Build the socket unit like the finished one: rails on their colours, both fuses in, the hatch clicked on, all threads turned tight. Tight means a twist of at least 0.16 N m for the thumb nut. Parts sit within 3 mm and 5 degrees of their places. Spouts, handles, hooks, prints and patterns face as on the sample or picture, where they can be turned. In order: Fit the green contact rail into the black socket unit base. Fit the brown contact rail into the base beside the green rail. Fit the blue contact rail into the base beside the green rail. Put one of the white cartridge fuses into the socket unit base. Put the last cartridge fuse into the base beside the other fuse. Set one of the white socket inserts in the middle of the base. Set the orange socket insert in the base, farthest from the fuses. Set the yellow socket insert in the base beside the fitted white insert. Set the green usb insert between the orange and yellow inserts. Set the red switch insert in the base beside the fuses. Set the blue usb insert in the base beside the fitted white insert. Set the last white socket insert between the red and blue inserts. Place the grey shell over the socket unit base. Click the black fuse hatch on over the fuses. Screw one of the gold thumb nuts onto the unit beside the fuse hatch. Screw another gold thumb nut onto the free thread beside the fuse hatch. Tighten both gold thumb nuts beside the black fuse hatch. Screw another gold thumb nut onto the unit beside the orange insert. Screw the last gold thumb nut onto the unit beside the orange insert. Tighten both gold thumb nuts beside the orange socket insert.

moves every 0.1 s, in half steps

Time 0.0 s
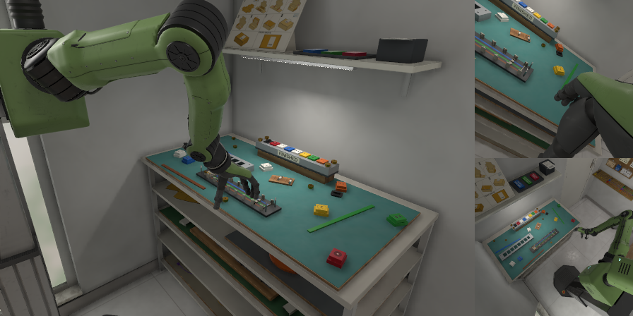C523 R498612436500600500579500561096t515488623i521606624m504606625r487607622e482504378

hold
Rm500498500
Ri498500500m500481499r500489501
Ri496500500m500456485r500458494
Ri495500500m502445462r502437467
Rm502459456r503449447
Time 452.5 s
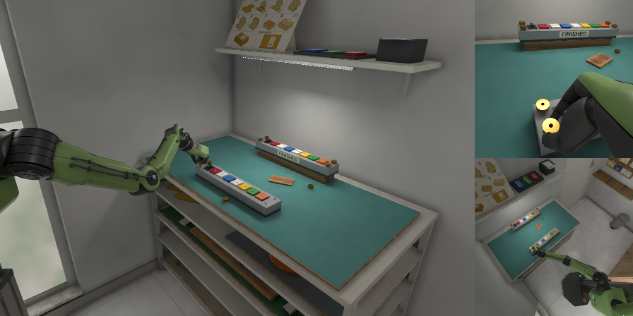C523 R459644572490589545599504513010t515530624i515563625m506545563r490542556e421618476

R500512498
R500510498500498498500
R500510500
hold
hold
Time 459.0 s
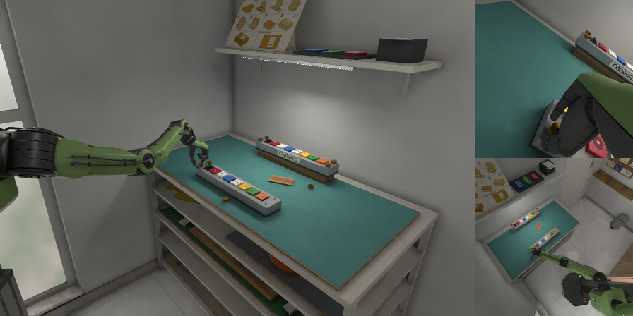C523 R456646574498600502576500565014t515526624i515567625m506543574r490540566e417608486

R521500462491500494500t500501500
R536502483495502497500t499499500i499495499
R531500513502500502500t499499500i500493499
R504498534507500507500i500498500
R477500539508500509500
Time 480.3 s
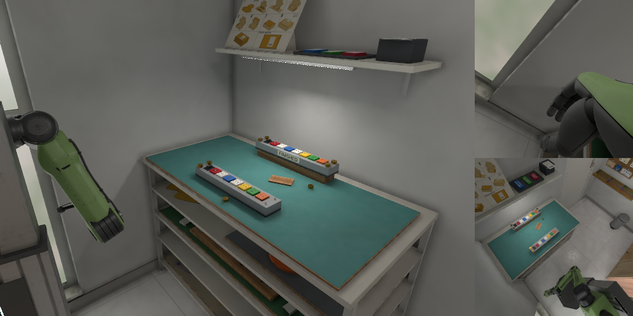C523 R343696528518598509446502584031t515524624i524569625m506570625r490540566e397644450

B500502473
R500500500 B500502465
R502500500 B500502458
B500502451
B500502444
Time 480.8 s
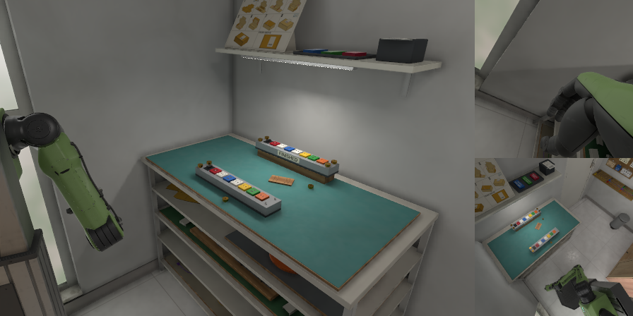C523 R359696524519598506460502592031t515524624i524569625m506570625r490540566e400644440

B500502438
B500502433
B500502428
B500502424
B500502422
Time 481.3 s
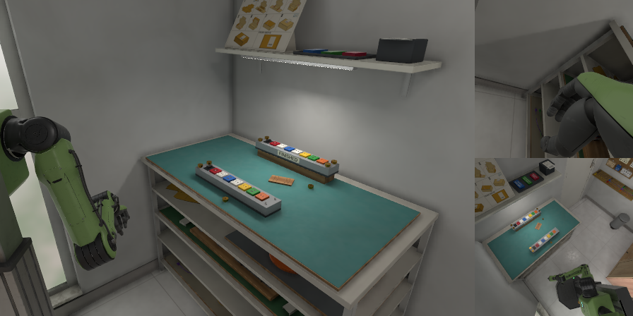C523 R384696512520598501486502599031t515524624i524569625m506570625r490540566e402644421

B501502420
B501502419
R502500500 B501502418
B501502419
B501502421
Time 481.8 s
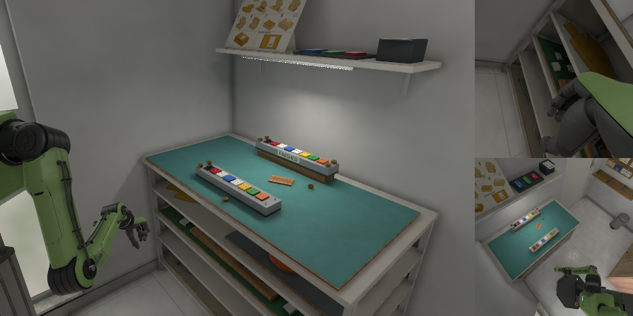C523 R408696491519598494517502599031t515524624i524569625m506570625r490540566e397644398

B501502424
B501502428
B501502433
B501502438
B501502445
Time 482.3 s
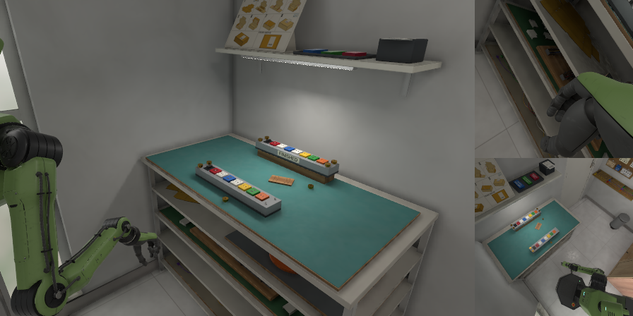C523 R422696468517598490542502591031t515524624i524569625m506570625r490540566e387644381

R498498502 B501502451
B502502458
B502502467
B502502474
B501502483
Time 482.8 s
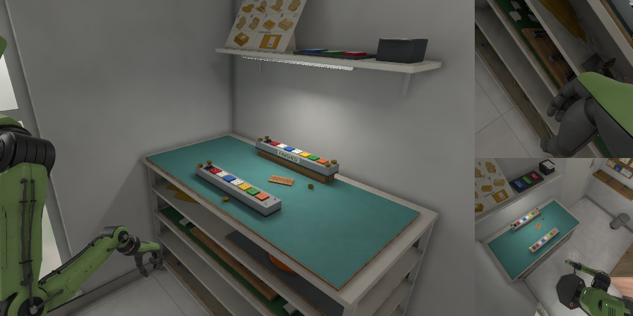C523 R426696455516598488553502585031t515524624i524569625m506570625r490540566e379644373

R500500502 B501502492
hold
hold
hold
hold
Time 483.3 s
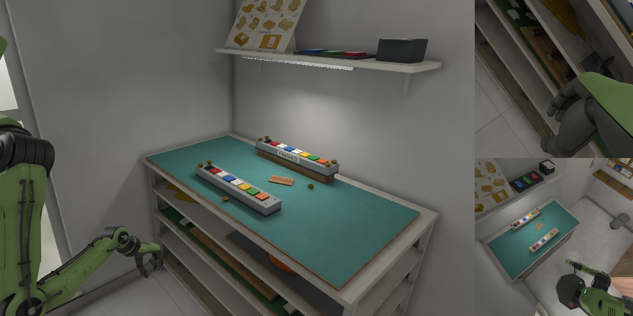C523 R427696455515598487554502584031t515524624i524569625m506570625r490540566e379644372

R507486517504498497500 B500500500
R515472538509498494500
R521462561513500494500
R526456575515502495500
R529452582516504497500
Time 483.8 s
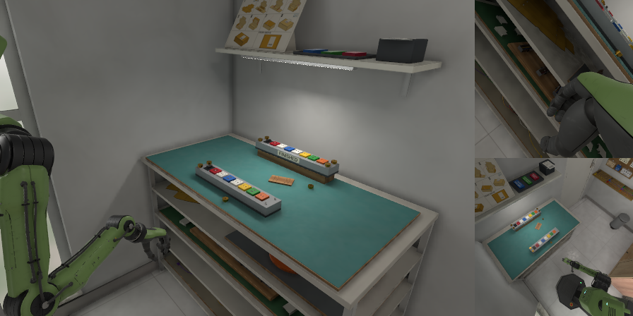C523 R432687470520598498554491584031t515524624i524569625m506570625r490540566e380649381

R530452586514504497500
R530454586512504500500
R530456586511506502500
R530454586509504504500
R528454588507502505500
